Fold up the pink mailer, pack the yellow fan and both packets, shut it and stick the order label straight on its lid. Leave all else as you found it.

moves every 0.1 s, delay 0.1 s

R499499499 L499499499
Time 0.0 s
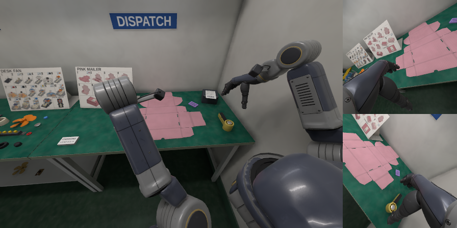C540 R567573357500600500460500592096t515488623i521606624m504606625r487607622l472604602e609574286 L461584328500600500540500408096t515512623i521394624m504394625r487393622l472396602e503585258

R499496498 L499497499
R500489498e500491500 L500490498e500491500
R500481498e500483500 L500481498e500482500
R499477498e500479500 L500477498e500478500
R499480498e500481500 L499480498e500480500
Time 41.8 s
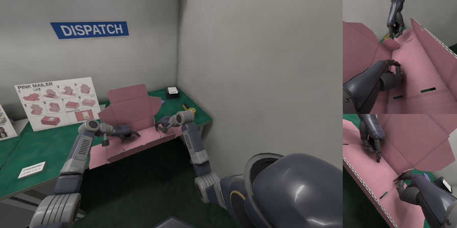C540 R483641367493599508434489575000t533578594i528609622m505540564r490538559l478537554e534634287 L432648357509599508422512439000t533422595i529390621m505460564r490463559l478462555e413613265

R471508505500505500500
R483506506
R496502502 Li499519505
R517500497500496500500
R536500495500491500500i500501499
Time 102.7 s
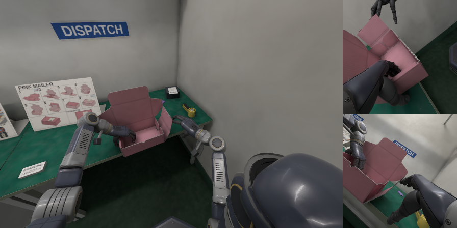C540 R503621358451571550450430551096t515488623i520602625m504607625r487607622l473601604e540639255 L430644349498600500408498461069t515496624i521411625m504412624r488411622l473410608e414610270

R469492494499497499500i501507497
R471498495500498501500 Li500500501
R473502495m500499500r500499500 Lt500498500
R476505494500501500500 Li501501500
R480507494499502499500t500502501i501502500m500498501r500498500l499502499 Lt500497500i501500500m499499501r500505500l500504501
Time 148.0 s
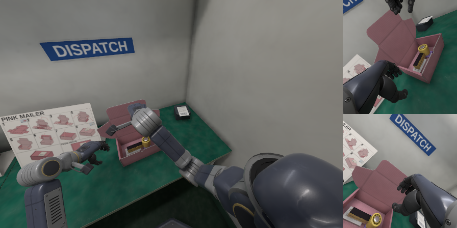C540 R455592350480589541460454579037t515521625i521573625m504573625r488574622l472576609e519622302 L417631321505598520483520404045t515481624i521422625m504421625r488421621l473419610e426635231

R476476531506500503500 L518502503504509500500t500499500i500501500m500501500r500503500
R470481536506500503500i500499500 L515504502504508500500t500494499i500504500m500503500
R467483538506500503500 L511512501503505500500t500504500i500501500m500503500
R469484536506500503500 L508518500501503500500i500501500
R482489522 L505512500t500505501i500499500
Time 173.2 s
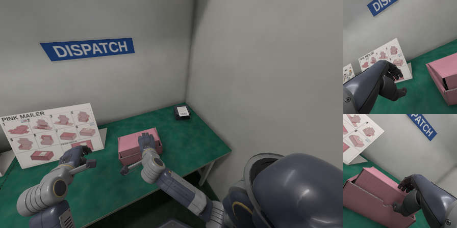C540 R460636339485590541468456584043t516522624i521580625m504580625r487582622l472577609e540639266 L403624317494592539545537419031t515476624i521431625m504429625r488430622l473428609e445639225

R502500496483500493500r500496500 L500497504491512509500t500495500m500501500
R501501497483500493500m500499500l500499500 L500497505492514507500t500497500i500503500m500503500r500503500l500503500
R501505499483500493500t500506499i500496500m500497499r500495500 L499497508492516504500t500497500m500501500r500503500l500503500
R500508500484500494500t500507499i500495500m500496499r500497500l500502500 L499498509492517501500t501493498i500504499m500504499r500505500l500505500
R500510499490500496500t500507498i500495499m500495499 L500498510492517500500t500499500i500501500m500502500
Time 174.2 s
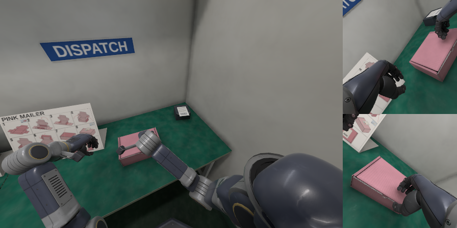C540 R466630338497600509464490593038t515521624i521573625m504575626r487574622l472576609e530634285 L404623326498599513484512402015t515468624i521438625m504438625r488440622l473438609e433629253

R543475519503500502500t500502500i500498500m500496499 L505500513492517501500t500497500i500504500m500505500
R545476520503500501500t500502500m500497500r500496500l500496500 L506500513492517500500t500496500i500504500m500505500r500505500l500505500
R544477519503500501500 L505500513493517500500i500504500m500505500r500505500l500505500
R540479517504500501500t500499500m500499500 L503501512493516501500t500496500i500505500m500505500r500505500l500505500
R524487510t500505499i500498500 L502500507496510501500t500496500i500505500m500505500r500504500l500504500
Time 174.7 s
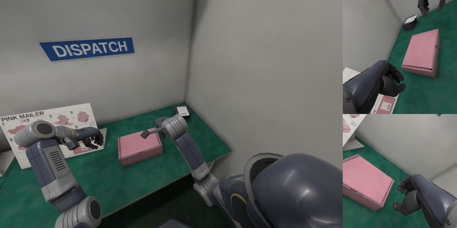C540 R488618349494599515465484592033t515524624i521571625m504573625r487570622l472572609e536633287 L406624333499600498454497411003t515463624i521444625m504445625r488447622l473445609e426619264

R509495503t500500501m500497500 L501499501499503500500t500496500i500505500m500505500
Rt500503500m500499500 Lt500496500i500504500
Rt501509498i500495499m500497499 Lt500498499i500502499m500501499
Rt500499500i500499500m500498500 Lt501491497i500505498m500503499
R500495500e500494500 L501495500t501485495i499509497m500504498e501494501
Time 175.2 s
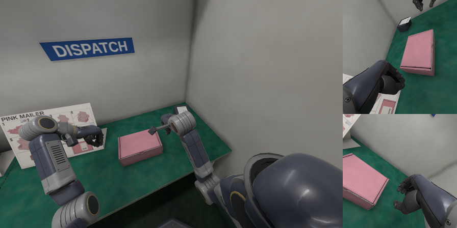C540 R491616350495599516465483592022t516531623i521567625m504569624r487570622l472572609e536633287 L406624333499600497451497413000t515459624i521448625m504450625r488449622l473447609e425618265

R500487500i500502501e501486500 L501487500t501493498i500505499m500502500e501486501
R500479499e500480501 L501478499t500497499i500503499m500500499e500479501
R500475498e499477503 L500475498m501500500e499477502
R500474498e499477504 L500474499i499504499m500500499e498476502
R500477499e500478501 L500478499m500501500e499478501
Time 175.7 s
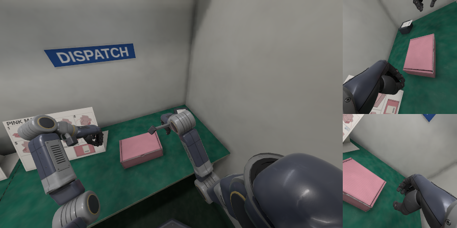C540 R491615350495599516465483592029t515525624i521569625m504569625r487570622l472572609e536633289 L406622334499600497451497413000t515458624i521448626m504450625r488449622l473447609e425618266

R501484500e501482495 L500484499e501481498
Re502491495 L501493499
Li500503499
Lt501496499
Li500502499
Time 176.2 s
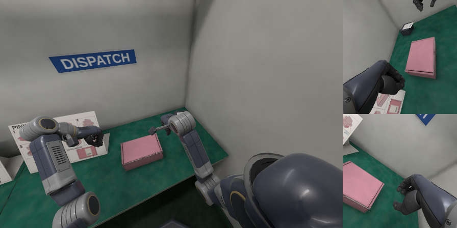C540 R491617350495599516465483592029t515525624i521569625m504569625r487570622l472572609e536633287 L406624334499600497451497413000t514459624i521449626m504450625r488449622l473447609e426619265

Lt501496499
Lt501496499
R500499498 Lt501496499
Lt501496499
R500499499 Lt500497499i500499500
R500499499500499500500
R498500499500497500500
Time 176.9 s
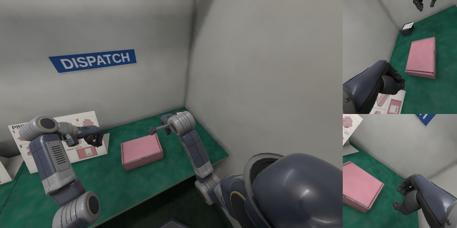C540 R490617350495599516464483592029t515525624i521569625m504569625r487570622l472572609e536633287 L406624333499600497451497413000t514460625i521451625m504451625r488449622l473447609e426619265

R495502500500494500500 Lt501496498i501499500
R491504501500491501500e495501497
R487504501500487502500e493501495
R483505501501484502500e493501495 Lt500495499
R481505502502481504500e493501495 L500499499
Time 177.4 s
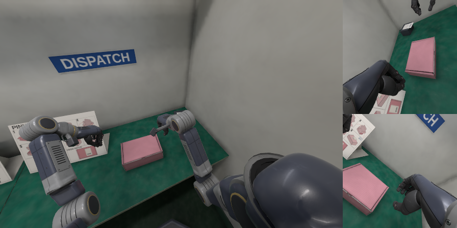C540 R484619351490598515447482583029t515525624i521569625m504569625r487570622l472572609e534634286 L406624333498600497451497413000t514460624i522451625m504451625r488449622l473447609e426618265

R479505502503479506500e492502493
R478503504505479508500e492502492 Lt500497499
R477501505507479511500e492502491
R479499507510480514500e491502490
R482496510512483516500e491502489
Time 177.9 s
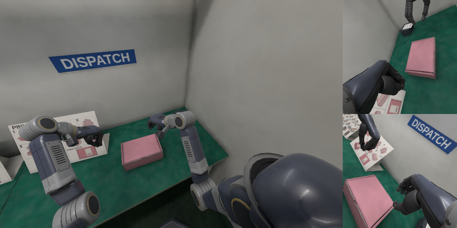C540 R471620354467593517424463554029t515525624i521569625m504569625r487570622l472572609e530635281 L406624333499600497451497413000t514460624i522451625m504451625r488449622l473447609e426618265

R486494513514487518500e492502489
R492493517516492520500e492502488
R499493522516498521500e493502487
R508495527516504520500e493501488
R518498531516510519500e493501488
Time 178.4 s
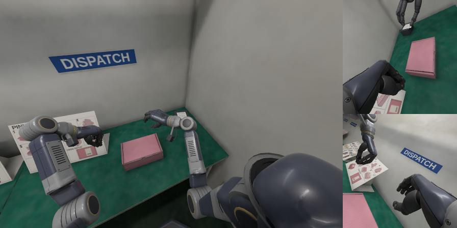C540 R467616366436567536439426530029t515525624i521569625m504569625r487570622l472572609e526636275 L406624333499600497451497413000t514460624i522451625m504451625r488449622l473447609e426618265

R526503533514515517500e494502488
R535510534511519514500e496501489
R543517533509522511500e496501490
R548524530506525508500e496501490
R551530526502526505500e497501491
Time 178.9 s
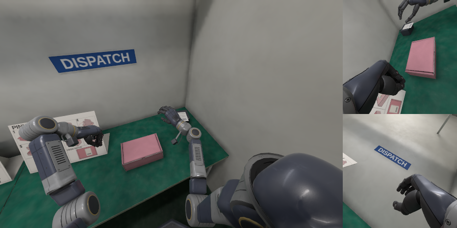C540 R488622386442542570470409530029t515525624i521569625m504569625r487570622l472572609e523636268 L406624333499600497451497413000t514460624i522451625m504451625r488449622l473447609e426618265

R552535521499525503500e498500493
R550538515497523501500e498500494
R546538509495521499500
R541536505494518498500
R535533501494515498500
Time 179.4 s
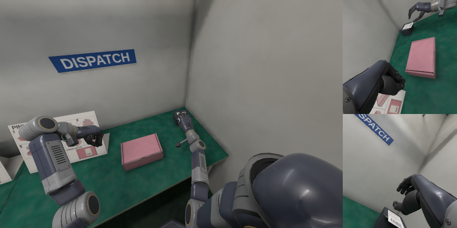C540 R515643394474546585487411545029t515525624i521569625m504569625r487570622l472572609e523637264 L406624333498600497451497413000t514460624i522451625m504451625r488449622l473447609e425618265

R528527499494512498500
R521521498495509498500
R514513498497505499500
R506506498499502500500
Re502500500
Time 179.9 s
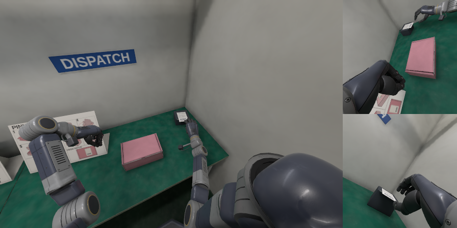C540 R526654394487553584492415552029t515525624i521569625m504569625r487570622l472572609e522637263 L406624333499600497451497413000t514460624i522451625m504451625r488449622l473447609e425618265

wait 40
Li500498500
hold
hold
hold
hold
hold
hold
hold
hold
hold
hold
hold
hold
hold
hold
hold
hold
Lt500497498
hold
Lt500496498
hold
R500501502
R499503507
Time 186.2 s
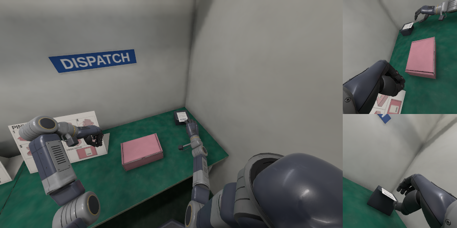C540 R526654394487553584492415552029t515525624i521569625m504569625r487570622l472572609e522637264 L406624334499600497451497413000t514460623i521451625m504451625r488449622l473447609e425618265

R498505511
R498505511
R498505511
R498504511
R498504511
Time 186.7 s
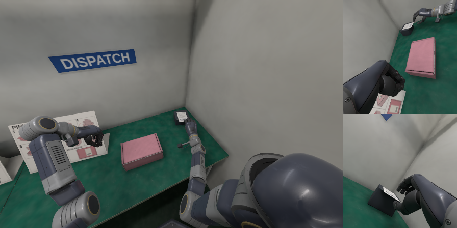C540 R525657400487553584492415552029t515525624i521569625m504569625r487570622l472572609e518634273 L406624333498600497451497413000t514460623i521451625m504451625r488449622l473447609e426618265

R498504513i500499500r500499500l500499500
R498504515
R498504517t500501500m500499500 Li500499500
R497503517
R498503517
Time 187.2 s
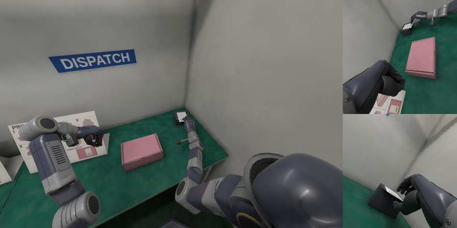C540 R523659409487553584492415552028t515525624i521568625m504568625r487569622l472571609e515630284 L406624333498600497451497413000t514460623i521451625m504451625r488449622l473447609e426618265

R498501511 Lt501496499
R499499504
hold
Rt500501500i500498500m500499500r500498500l500498500
Rt500505500i500495500m500496500r500495500l500495500
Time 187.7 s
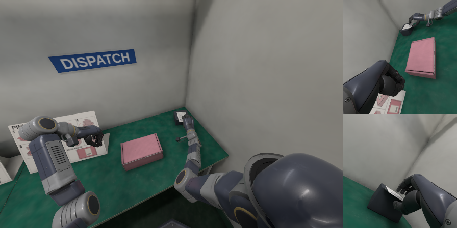C540 R523660413487553584492415552027t515526624i521568625m504568625r487568622l472571609e515628288 L406624333498600497451497413000t514460624i521451625m504451625r488449622l473447609e426618265

Ri500495500r500495500l500495500
Rt500505500i500494500m500496500r500495500l500495500 Li501498500
Rt500504500i500494500m500496500r500495500l500495500
Rt500504500i500494500m500496500r500495500l500495500
Rt500504500i500494500m500496500r500495500l500495500 Lt500496499i500498500
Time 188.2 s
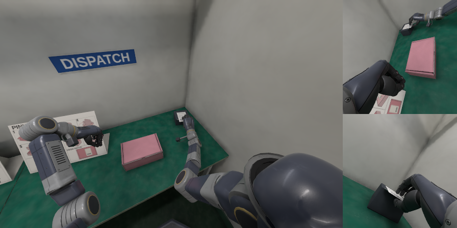C540 R523660413487553584492415552012t515533624i521559626m504561625r487560622l472562609e515628288 L406624333499600497451497413000t514460624i522451625m504451625r488449622l473447609e426618265

Rt500504500i500494500m500496500r500494500l500495500 Li500498500
Rt500504500i500494500m500496500r500494500l500495500 Li500498500
Rt500504500i500495499m500496500r500494500l500495500
Rt500505500i500498499m500495500l500495500
Rt500506499m500495500
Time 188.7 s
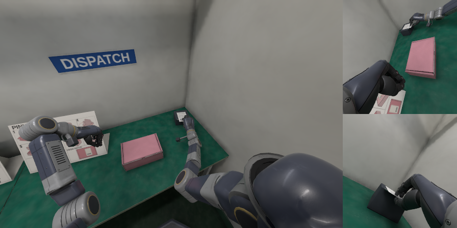C540 R523660413487553584492415552003t515537625i521554626m504555625r487552622l472555609e515628288 L406624333498600497451497413000t514460624i522451625m504451625r488449622l473447609e426618265

Rt500501499m500495500
Rt500507497i499495498m500500499r500498499l500497500
Rt501515495i499491497m500498498r501497499
Rt502524491i499488495m500497497r501497499
Rm500495497
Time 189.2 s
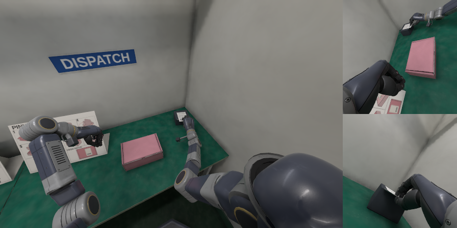C540 R523660413487552584492415552000t515540624i521553626m504554625r488552622l472551609e515628288 L406624334499600497451497413000t514460624i522451625m504451625r488449622l473447609e426618265

R500496499t502519492i499487494r501495498
R500488499501501500500i499487495
R500482499
R501479498502500501500r500496498
R501475497503500501500t502517493r500499499
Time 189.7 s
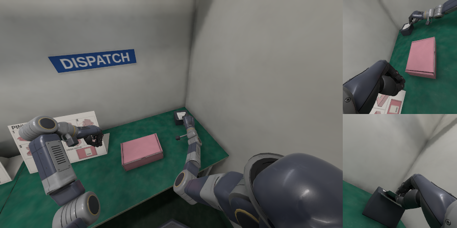C540 R523653413488551585493414551000t515542623i521552626m504553624r488548620l472551609e514629285 L406624333498600497451497413000t514460624i522451625m504451625r488449622l473447609e426618265

R500470498504500501500
R500468499504500501500
R500467499504500500500
R500465499504500500500
R501465499504500501500
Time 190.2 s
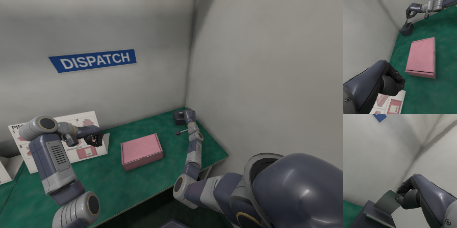C540 R523636413487545588494411544000t515543623i521552626m504553624r488548620l472551609e514630283 L406624333499600497451497413000t514460624i522451625m504451625r488449622l473447609e426618265

R501475499503500501500
R500489498502500500500
Rt502516494i499487494m501495498r500501500
hold
hold
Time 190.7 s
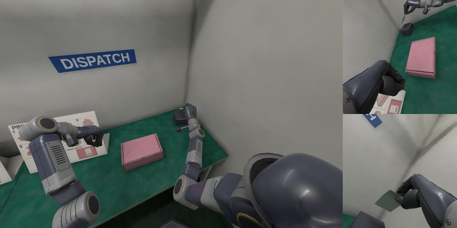C540 R523630413487542590494409542000t516542624i522552625m504554625r488548620l472551609e514630282 L406624333499600497451497413000t514460624i522451625m504451625r488449622l473447609e426618265

R496497492497496499500
R491493482492491496500
R488490475489488495500
R487490473488488495500
R486491474488488496500
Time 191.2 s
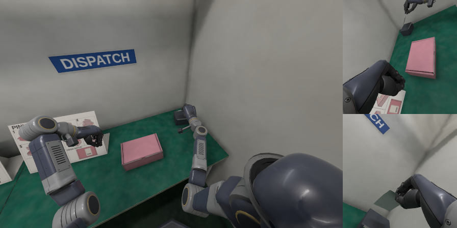C540 R517627403477556580480417552000t516542624i522552625m504554625r488549620l472551609e522635276 L406624333498600497451497413000t514460624i522451625m504451625r488449622l473447609e425618265

R485492475487488496500
R485492475487487495500
R486491475488487495500
R487492475488488495500
R486493476488488495500
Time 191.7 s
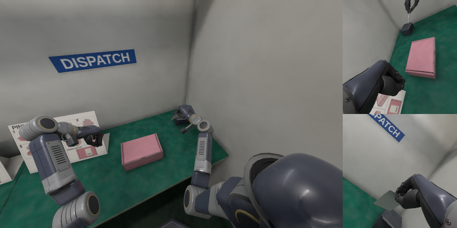C540 R509623389467574558460433563000t516542624i522552625m504554625r488549620l472551609e522635277 L406624333499600497451497413000t514460624i522451625m504451625r488449622l473447609e426618265

R481495474491491497500
R474497471495496499500
R467501467499502500500
R461504465502506501500
R460505465504508502500
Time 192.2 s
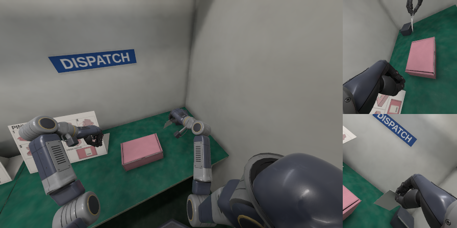C540 R494624373467580551456439567000t516542624i522552625m504554625r488549620l472551609e528638265 L406624333499600497451497413000t514460624i522451625m504451625r488449622l473447609e426618265

R462505468505508503500
R464505471505507503500t502515494i497487494m500493497r500501500
R466505473504506503500
R468505475504506503500
R472506478506506504500
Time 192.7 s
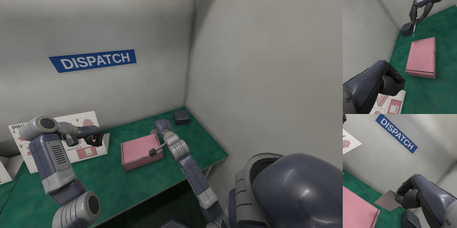C540 R474626358471573562468432566000t515542624i519552625m504553625r488550620l472551609e543639255 L406624334499600497451497413000t514460624i522451625m504451625r488449622l473447609e425618265

R475507482510505505500
R478508486512503505500
R480509489513503506500
R481509490514503506500
R479509489515502507500
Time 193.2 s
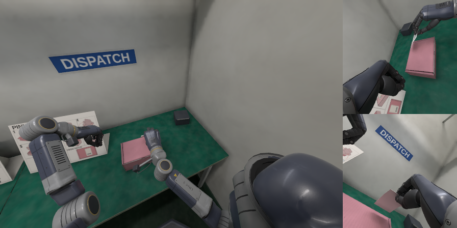C540 R461631352470555578479417551000t515542624i519552625m504553624r488550620l472551609e547639256 L406624334498600497451497413000t514460624i522451625m504451625r488449622l473447609e425618265

R480508490514501506500
R487503493509500504500
hold
R501499499
hold
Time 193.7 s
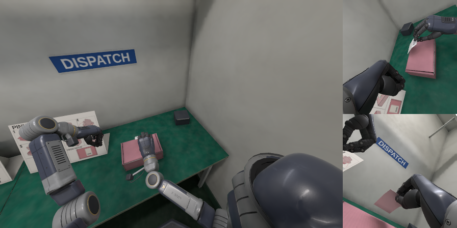C540 R455632349468542585485409540000t515542624i519552625m504553624r488550620l472551609e545639256 L406624334499600497451497413000t514460624i522451625m504451625r488449622l473447609e426618265

hold
hold
R502499500
hold
hold
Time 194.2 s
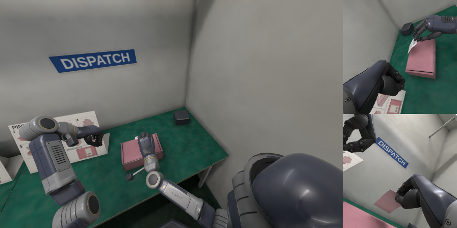C540 R456632349468542585485409540000t515542624i519552625m504553624r488550620l472551609e545639256 L406624334499600497451497413000t514460624i522451625m504451625r488449622l473447609e426618265

hold
R501510497501501499500t501515494i500486494r500501500 L516511510500507500500
R501520496501502498500 L532522521500514500500
R502523495499502498500 L538526526500517500500
R502520494497501498500 L538525526500517500500
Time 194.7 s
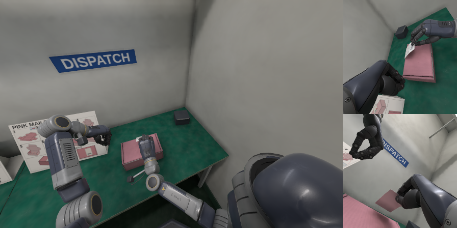C540 R456639348470543585484410540000t514542624i518552625m504553624r488550620l472551609e545639257 L417632341498600497437496422000t514460624i522451625m504451625r488449622l473447609e428618266

R503517492496500498500 L537525525501517500500
R503514492494500498500 L538522524501516500500
R502512492492500497500 L541517523501513500500
R503512492490500496500 L546511522501511500500
R503513494487501495500 L548508521501510500500
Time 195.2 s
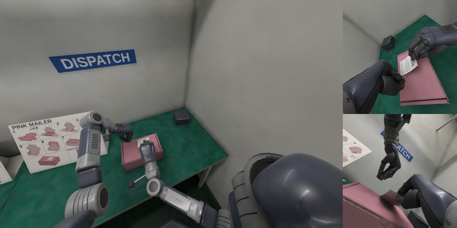C540 R458648344473555579479417551000t514542624i518552625m504553624r488551620l472551609e548638256 L439643354497600497419496442000t514460624i522451625m504451625r488449622l473447609e434613273

R502511496486500494500 L545507519501508500500
R501506497491500496500 L528511511501505500500
R500501498 L510516503
R500499498499500500500 L500517499
Ri502485493 L499516498
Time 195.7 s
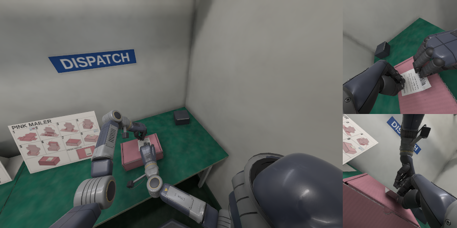C540 R458652343477567570475426562000t514542624i518552625m504553624r488551620l472551609e548638256 L451650360497600498414496449000t514460624i522451625m504451625r488449622l473447609e438610276

L499513498
L500511498
Rt501515494i499487494m501495497r500501500 L500509499
L500508499
L500507498t501493498i500500499
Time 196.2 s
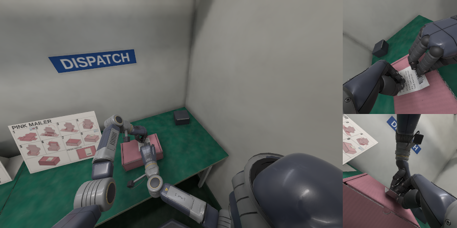C540 R458652343477567570476426562000t515542624i522552625m504552624r488551620l472551609e548638256 L451656360497600498414497449000t514460624i522451625m504451625r488449622l473447609e438611275

Lt502487496i499504498m500502499
Lt502482494i499506497m500503499
L500504499i499506497
hold
Lt502487496i499504498m500501499
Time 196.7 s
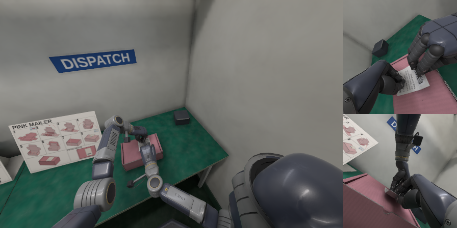C540 R458652343477567570475426562000t515542624i522552625m504552624r488552620l472551609e548639257 L451656360497600499414497449000t513458624i521452625m504452624r488449622l473447609e438611276

Lt502489496i499503498
R501500500 Lt503489497
R502500500500501500500t501511496i498490496m500496498
R503500500t500504499i499497499m500499500 Lt503488496i499504498
Rt500499500i500501500m500501500r500501500l500501500 Lt502491497i500503499m501501500
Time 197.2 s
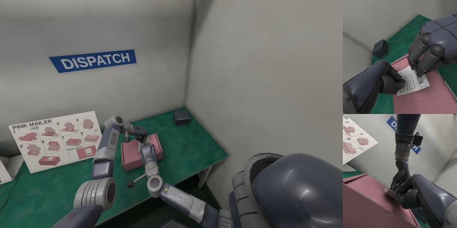C540 R458652343477567571476426562000t515541624i521552625m504553624r488552620l472551609e548639257 L451656361497600499414497449000t514458624i521451625m504451624r488449622l473447609e438611276

Rt500498500i501502500m500502500r500503500l500503500 Lt502490497
Rt500497500i501503500m500504500r500504500l500504500 Lt502489496i500505498
Rt499496500i501504500m500505500r500505500l500505500 Lt502491497i499504498
R500500500t499489500i500510500m500509501r500509501l500513500 L500504498t502493498i499503499
Rt499487500r499509501l500511500
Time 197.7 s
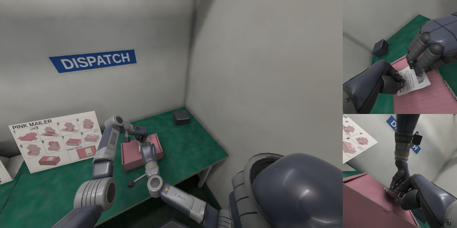C540 R459652343477567571476426563007t516536624i522558625m504559624r488558620l472557609e548639257 L451656361497600499414497449000t514458624i521451625m504451625r488449622l473447609e438611276

Rt499488500i499507500m500506501 Lt502490497i499504498
Rt498491500l500504500 Lt502488496i499506498m500502499
R501499497t498494500r500502500l500503500 Lt502489496
R503499492m500501500 Li500505498
R505499485t498496500i500501500m500501500l500502500
